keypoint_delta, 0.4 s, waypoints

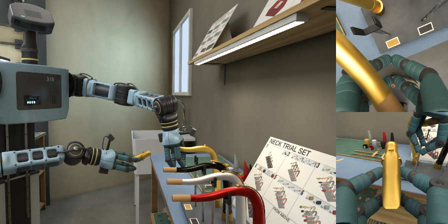R -121 260 933, 90 25 36, 38 -2 -92, 18, tips 18 -18 130, 19 17 130, -19 5 125, -19 -5 125. L 39 255 903, 21 98 5, -29 11 -95, 0, tips 19 6 130, 19 -8 130, -19 -5 130, -19 9 130. Base. Camera 427, 0 7 100, 100 -1 0

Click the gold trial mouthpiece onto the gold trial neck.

R500500500506500486495500514t500533481i499453461m500468473r500532473 L496504496503499512505497511t500499500i500502499m500502499r500498499 B500500500
